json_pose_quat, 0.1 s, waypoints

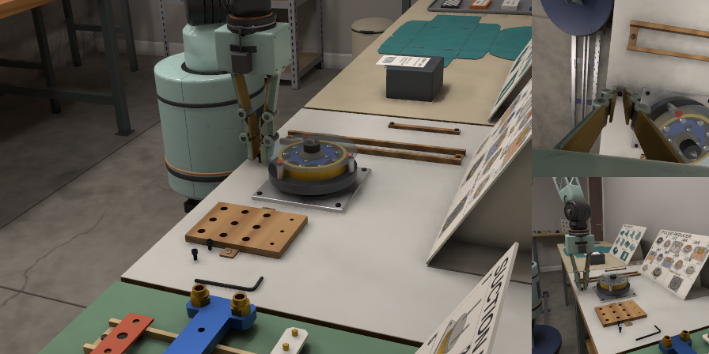R 360 -459 852, 0 0 -100, 100 0 0, 15. Base. Camera 934 -1622 1413, -39 81 -43, 91 41 -6
{"arm": {"position": [0.360, -0.459, 0.852], "rotation": [0.002, -0.708, -0.706, 0.002], "gripper": 0.015}, "base": [0.000, 0.000, 0.000]}

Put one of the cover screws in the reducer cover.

{"arm": {"position": [0.360, -0.459, 0.854], "rotation": [-0.001, -0.705, -0.709, 0.002], "gripper": 0.000}, "base": [0.000, 0.001, 0.000]}
